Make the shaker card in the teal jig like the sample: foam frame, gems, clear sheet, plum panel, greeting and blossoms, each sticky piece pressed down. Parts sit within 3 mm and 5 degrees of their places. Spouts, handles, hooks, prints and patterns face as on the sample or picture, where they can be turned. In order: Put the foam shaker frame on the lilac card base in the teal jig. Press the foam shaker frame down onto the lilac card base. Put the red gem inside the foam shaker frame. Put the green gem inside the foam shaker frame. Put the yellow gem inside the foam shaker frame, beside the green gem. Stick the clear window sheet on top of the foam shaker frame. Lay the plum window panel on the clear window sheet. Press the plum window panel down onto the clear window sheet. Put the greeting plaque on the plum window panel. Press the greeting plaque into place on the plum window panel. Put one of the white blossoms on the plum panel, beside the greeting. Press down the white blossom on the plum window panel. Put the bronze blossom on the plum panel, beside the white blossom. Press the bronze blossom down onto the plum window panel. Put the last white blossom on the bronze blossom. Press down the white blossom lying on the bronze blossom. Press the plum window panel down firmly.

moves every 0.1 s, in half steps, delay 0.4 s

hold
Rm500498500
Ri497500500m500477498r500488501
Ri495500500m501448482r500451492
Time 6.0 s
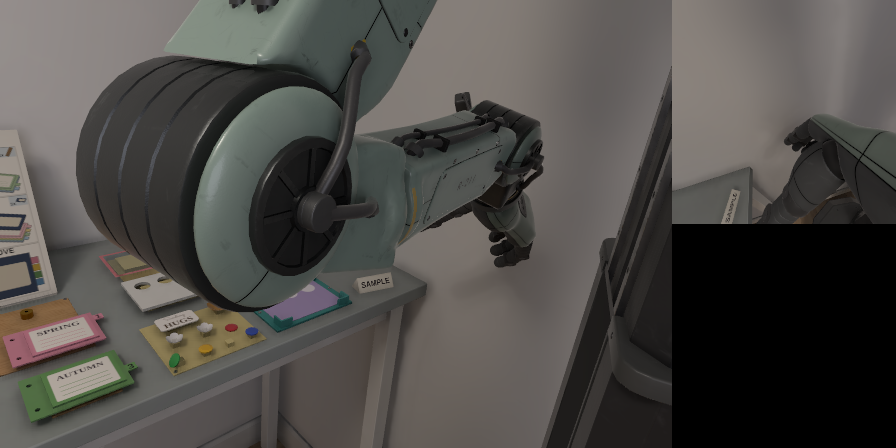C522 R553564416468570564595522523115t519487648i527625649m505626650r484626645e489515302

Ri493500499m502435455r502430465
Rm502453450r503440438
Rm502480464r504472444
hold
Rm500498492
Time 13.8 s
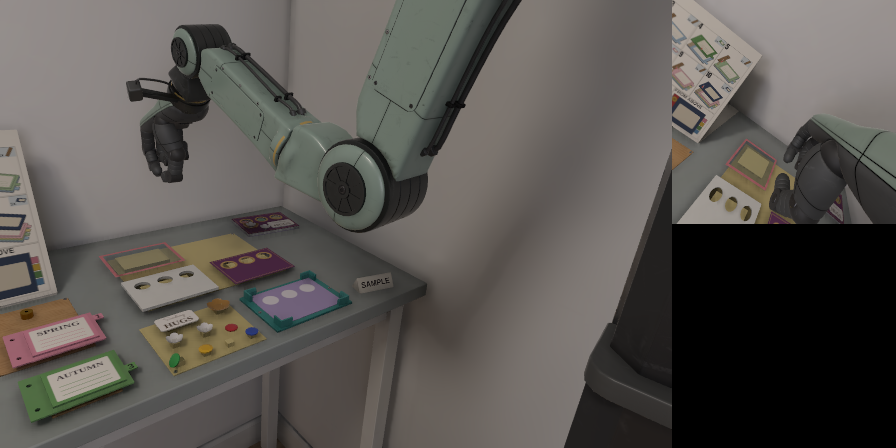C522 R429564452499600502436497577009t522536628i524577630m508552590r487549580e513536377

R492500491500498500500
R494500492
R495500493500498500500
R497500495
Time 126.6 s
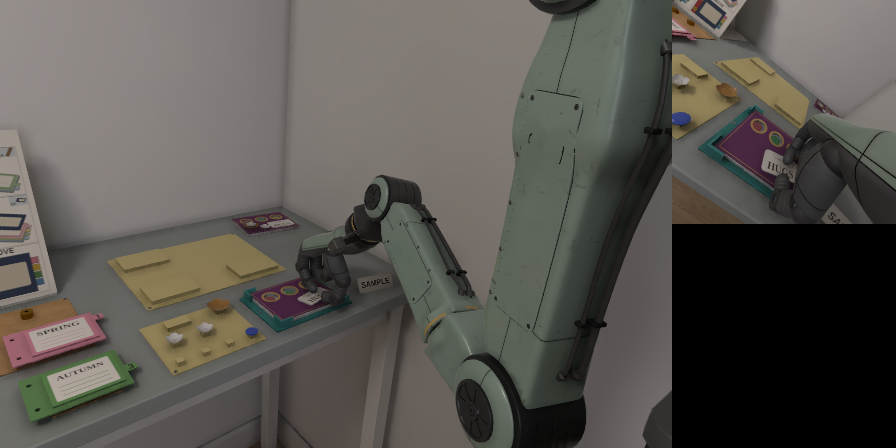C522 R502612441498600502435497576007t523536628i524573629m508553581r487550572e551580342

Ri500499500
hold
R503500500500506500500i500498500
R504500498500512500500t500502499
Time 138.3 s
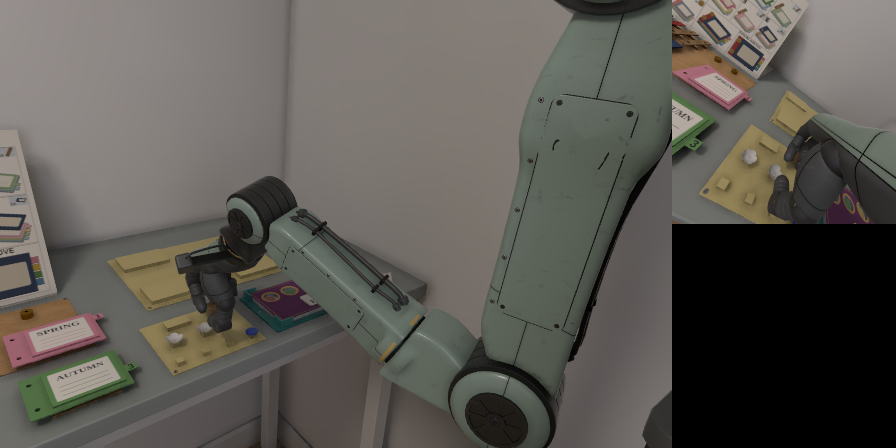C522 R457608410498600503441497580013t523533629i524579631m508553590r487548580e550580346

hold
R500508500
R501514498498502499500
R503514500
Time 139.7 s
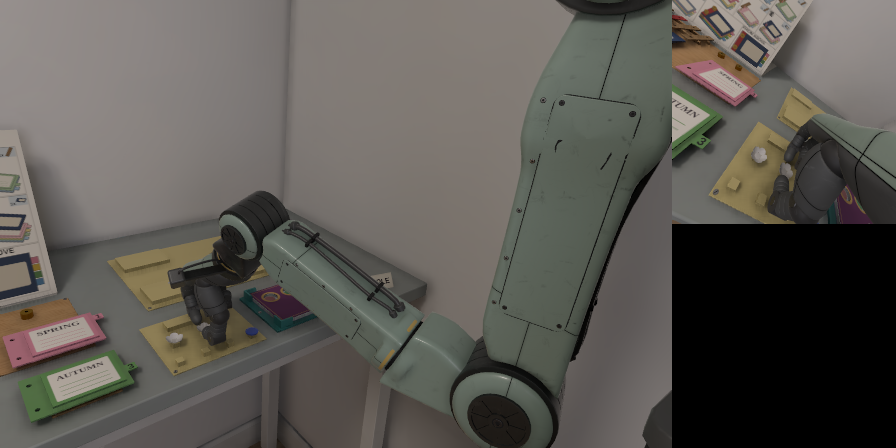C522 R456612409498600502441498581012t523534629i523579631m508553590r487548580e551580346

Rt500502500i500501500
hold
Rt500499500i500498500
Rt500500499i500496499m500500497r500500497
Rm500499496r500500496
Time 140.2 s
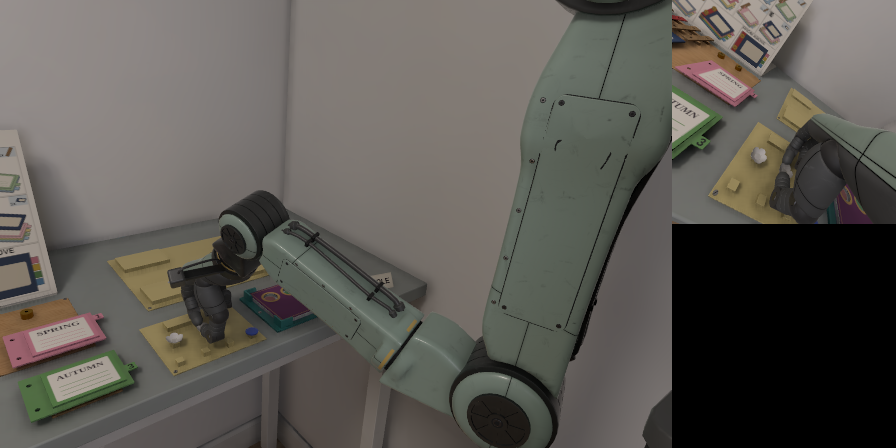C522 R456612409498600502441498581005t523539629i524573631m508553590r487548580e551580346

Rt500501499
Rm500500496r500500497
Rr500501497
Rm500501497
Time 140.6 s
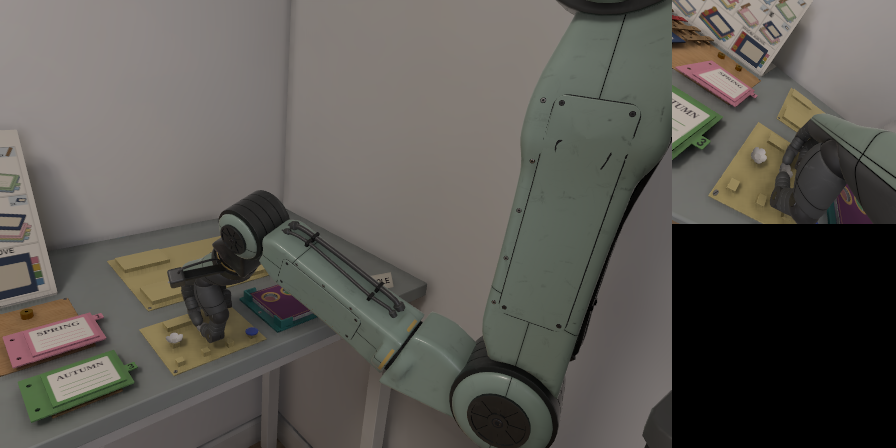C522 R456612409498600502441498581005t522539628i524572631m508552587r487549578e551580346

R503498500
R504486501r500500499
R509474505
R524474515500500503500
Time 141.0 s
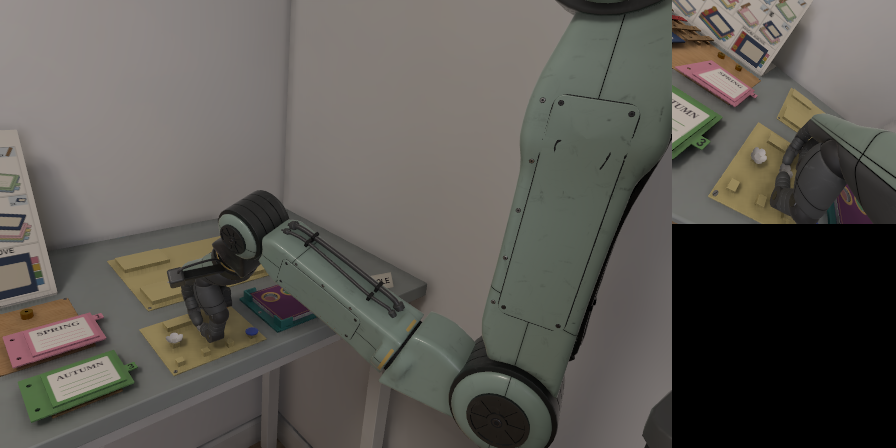C522 R456612409498600502441498581005t522539628i524572631m508553583r487549574e551580346

R542482524497500503500
R556490533496500505500
R563498536496498505500
R571502540496500505500
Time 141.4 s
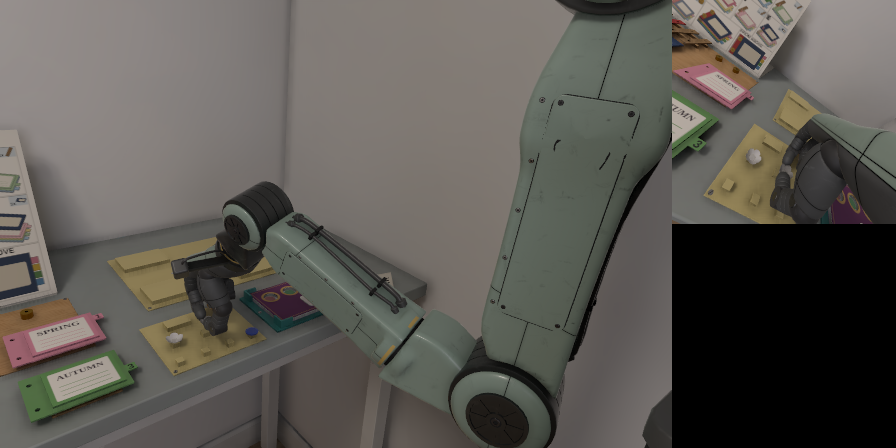C522 R460608412497600501441497581005t522538628i524572630m508553583r487549573e551580346

R575500544496500505500
R577500542496500505500
R574500542498500506500
R563502536497500503500
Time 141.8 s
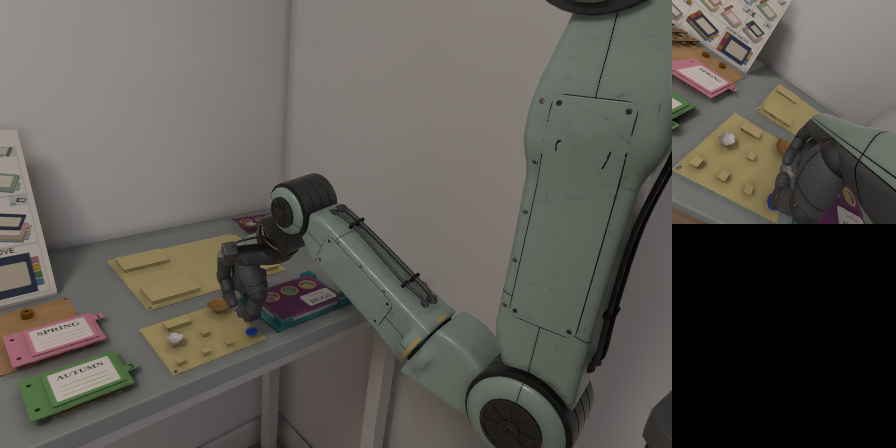C522 R473607419494600498441498581005t522538628i524572630m508553583r487549573e555579341

R550504528497500503500
R530510517
R514518509
R505514504
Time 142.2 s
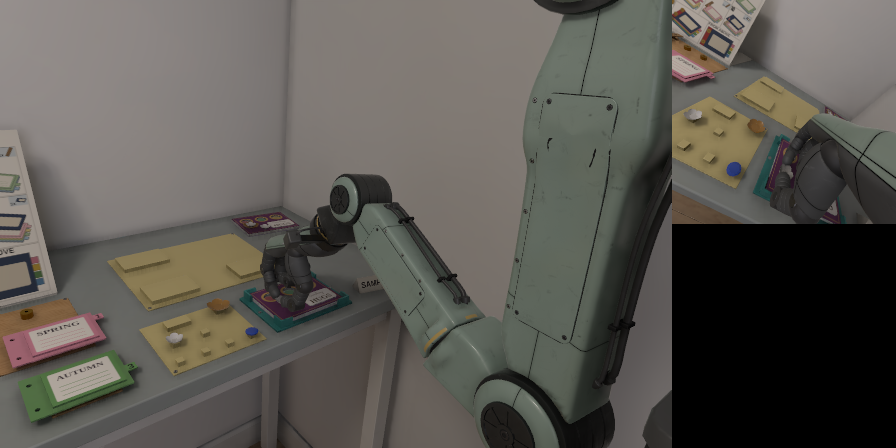C522 R488607428489599495440497580005t522538628i524572630m508553583r487549573e555579337

hold
hold
R498504499501500496500
R498510499505498491500
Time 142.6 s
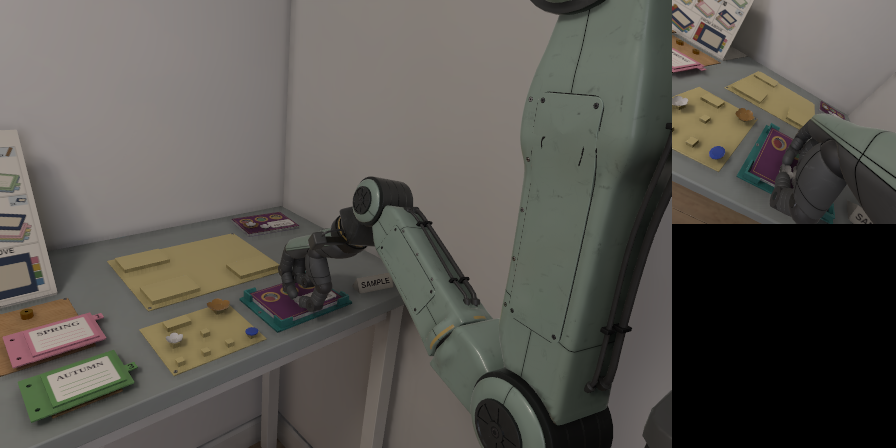C522 R493610430488599495440497580005t522538628i524572630m508553583r487549573e554579336

R500510500505498491500
R500508500502498494500
hold
R500500500501500498500
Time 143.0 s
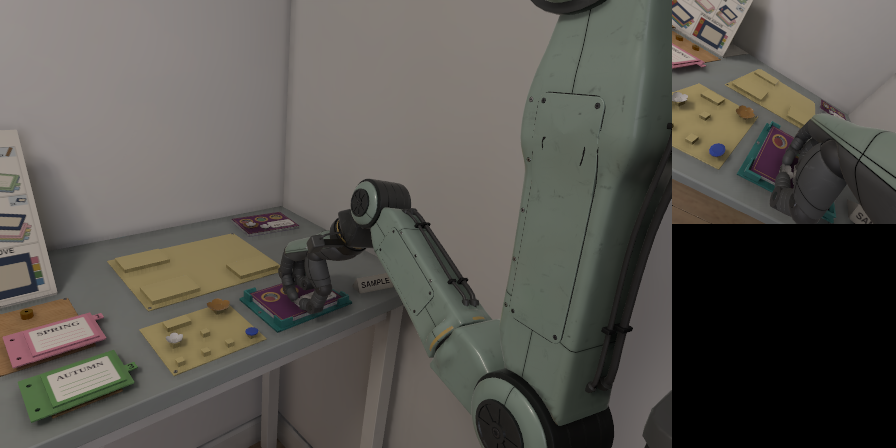C522 R493611430492600496440498580005t522538628i524572630m508553583r487549573e555579336

hold
hold
Ri500499500
Rt500501500
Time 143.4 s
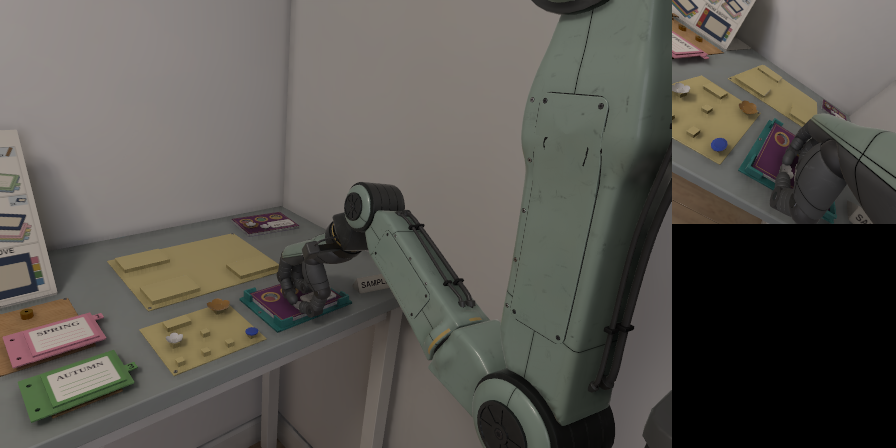C522 R493612430495600498439499579005t522538628i524572630m508553582r487549573e555579337

Rt500499500i500501500
hold
Rt500498500i500502500
Rt500497500i499504500m500500502r500500502
Ri499504500m500500504r500499504
Rm500500505r500499505
Rt500500501m500500504r500499504
Rm500500503
hold
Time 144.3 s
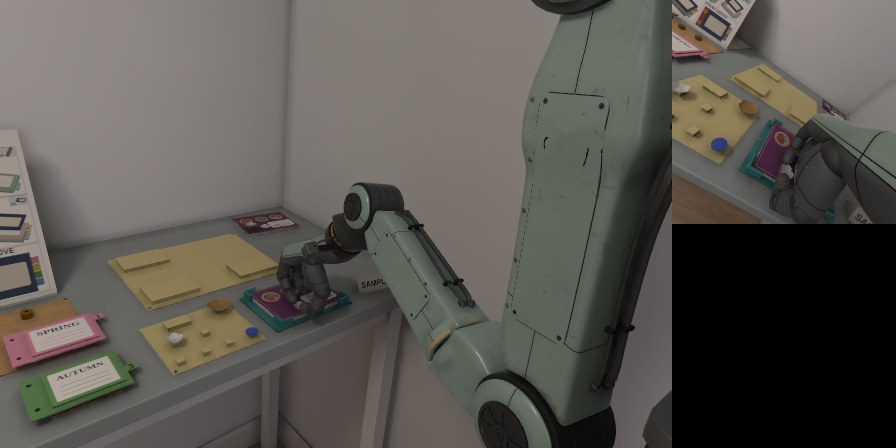C522 R493612430495600498439499579009t522536628i524576631m508553584r487549575e555579336

Rr500500501
hold
Rt500498500i500502500
R500490500t500495500i499505500
R500482500t500491501i499508500
R501480498t500490501i499510500
R504484495t499489504i498511504
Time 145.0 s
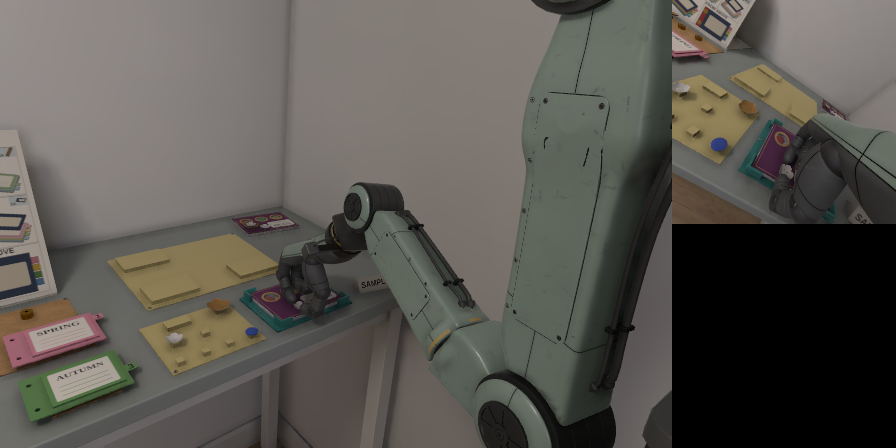C522 R493612430495600498439499579010t522536629i523577631m508553589r487548579e555579336

R506486492t495489509i497511509
R509488489500500497500t496490514i498509513
R511490486t499492514i499506514
R513490485500500497500t502495509
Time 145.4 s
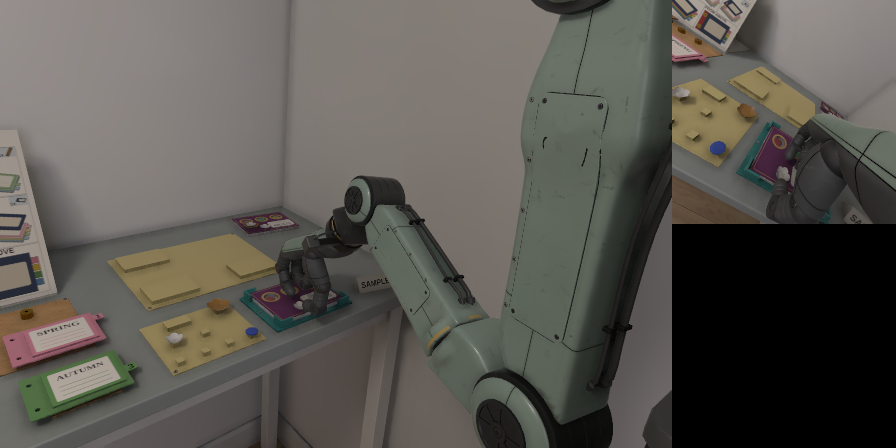C522 R493608430495600498439498579025t522526630i522587631m508553589r487548580e555579337

R514494483501500496500t503498504i500503505
R514496480501500496500
R514498480498500496500t501499501
R514498483500500497500t500498501
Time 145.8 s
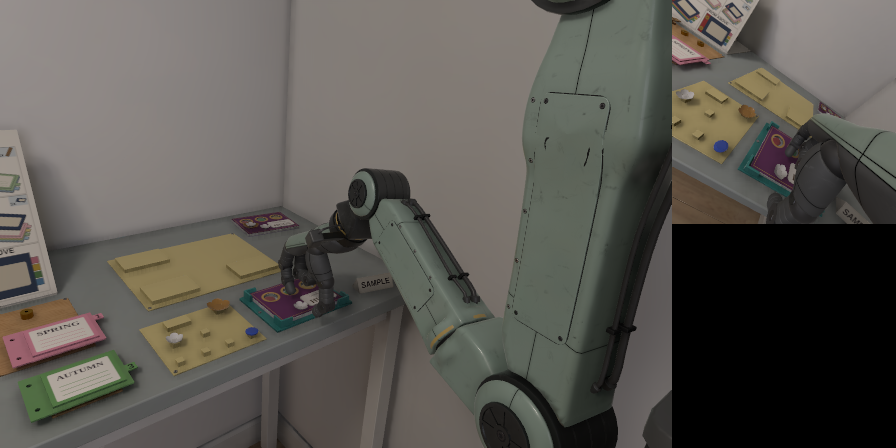C522 R495606427496600498439499580044t519513646i519599647m508553589r487548580e556579335

R511502486500500497500t498498500
R510502488500500497500
R506502492t499500500
R504502495
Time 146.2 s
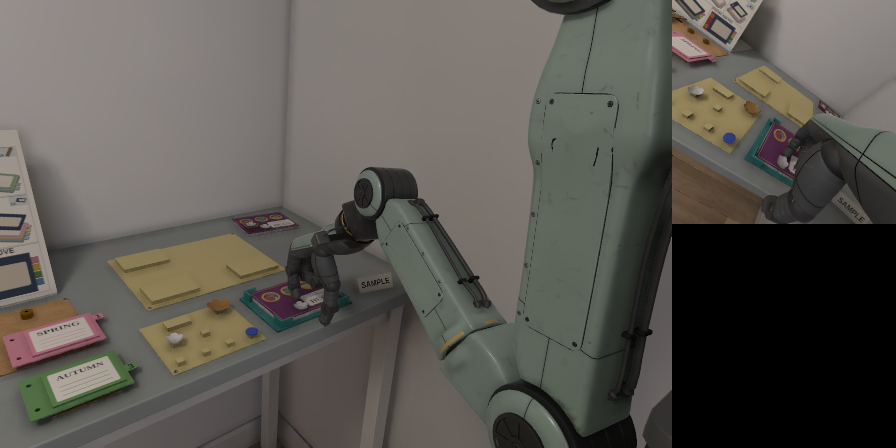C522 R498605423499600498439501580046t521512649i519601650m508553589r487548580e558578331

R503504497
hold
R500502500
hold
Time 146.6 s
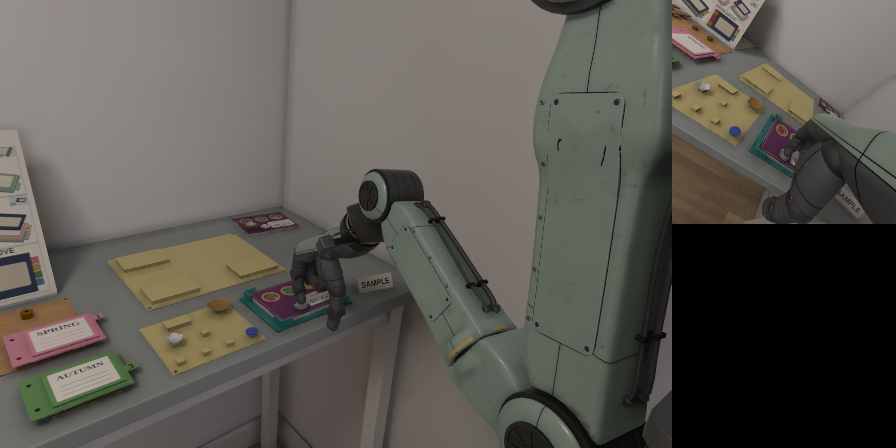C522 R500605421500600498439501580048t519510649i519601650m508553589r487548580e559578329

hold
R503500505501484498500
R508500509501470498500
R510502510500466500500
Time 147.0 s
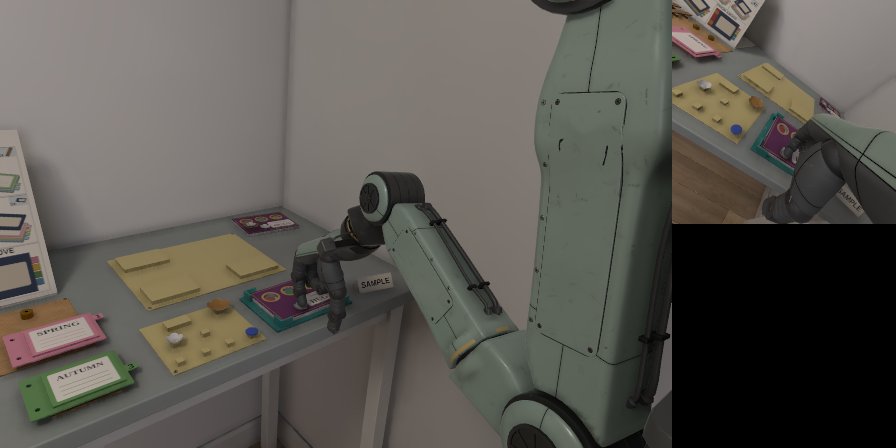C522 R501606421500600498439502580047t520511649i519601650m508553589r487548580e559578329

R510502510498464499500
R510502510498466499500
R508502509500468500500
R505502507500476500500
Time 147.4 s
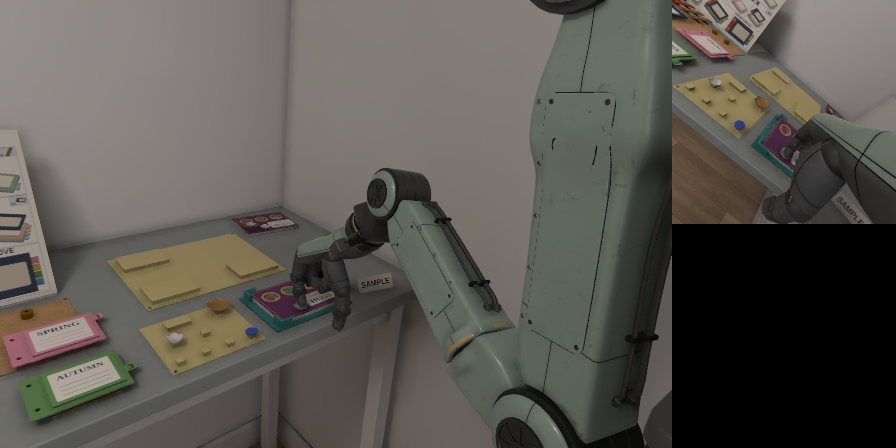C522 R502606422501600499426501567047t520511649i519601650m508553589r487548580e556578331

R503500505500486500500
R500504503
R500508500
R501510498498500499500
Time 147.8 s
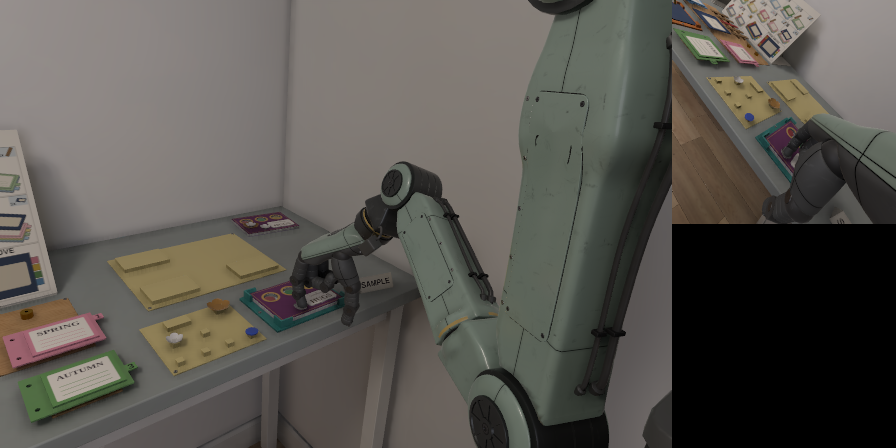C522 R504606424502600500412502548047t520511649i519601650m508553589r487548580e553579337

R501510498
R500510500
hold
hold
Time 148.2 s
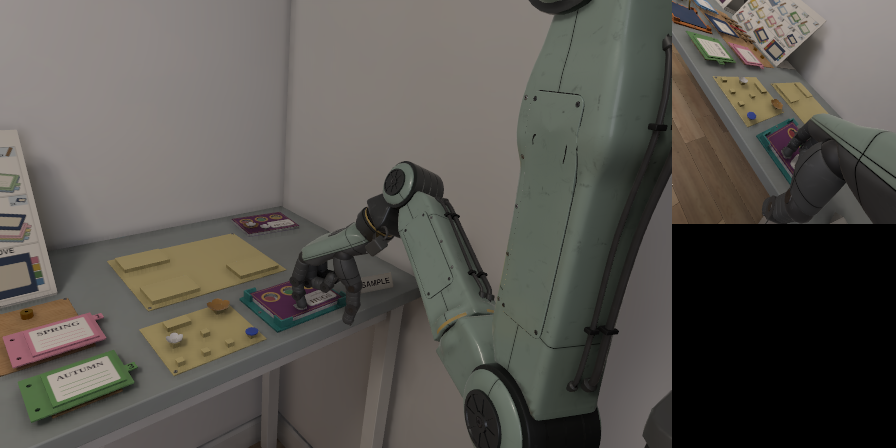C522 R504607425501600500411501546047t520511649i519601650m508553589r487548580e552579337

Ri500501500
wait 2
R487506500497508497500t500502497i500497494
R467504502497514500500t500506490i501494489
R438504503496518502500t501510483i502492484
R415500503496520505500t502509483i503492486
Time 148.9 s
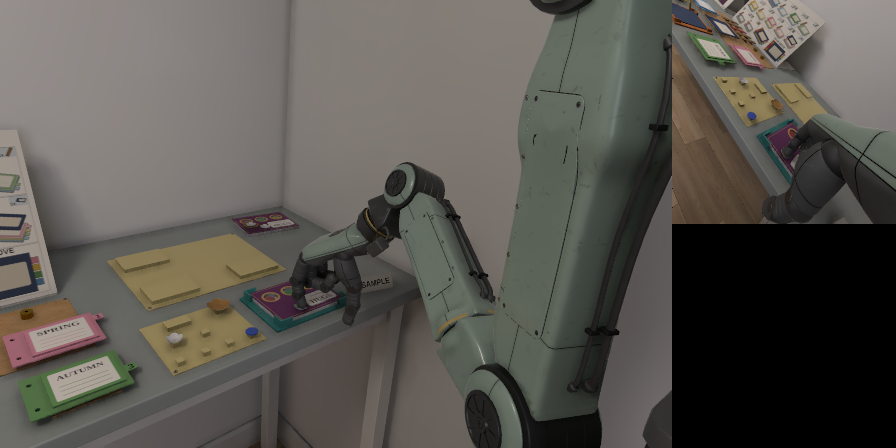C522 R504607425501600500411501546047t520511649i519601650m508553589r487548580e552579337

R401500504498522506500t501504490i501497492
R394498506498524506500t501505496i501497497
R391500507498526506500t500503498i500499499
R395500505499524507500t501507498i501494498m500500498r500501498
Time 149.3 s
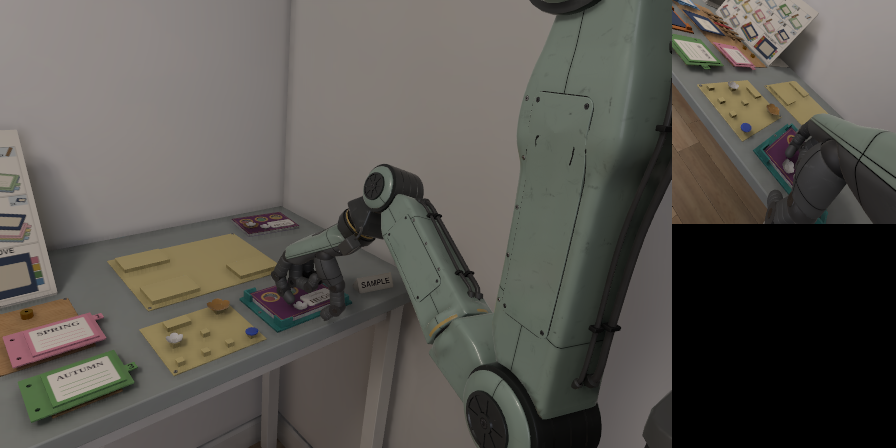C522 R491608425499600497418501557031t521521633i521590633m508553589r487548580e553580340

R412498503499522507500t501500500i500498500m500500501r500501500
R431500503499518507500t500501500m500500501
R456506503499512507500r500500501
R480512502499506504500
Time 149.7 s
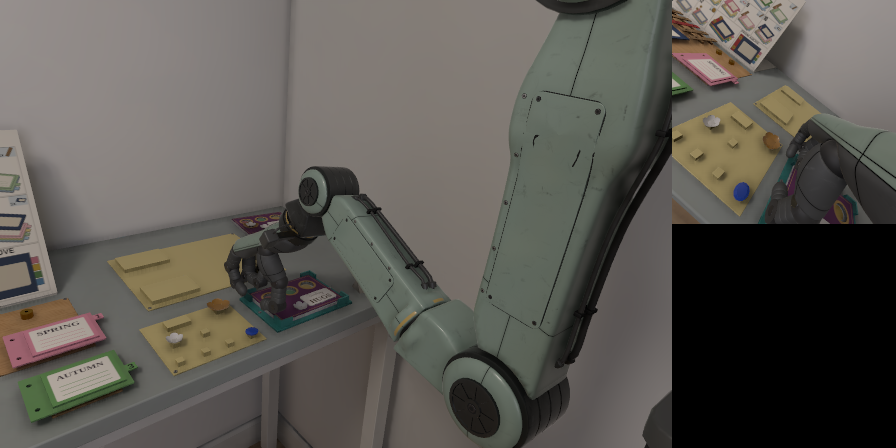C522 R468608426495600496429500571025t522526628i522587630m508553589r487548579e548580349

R494508501
R497502500
hold
hold
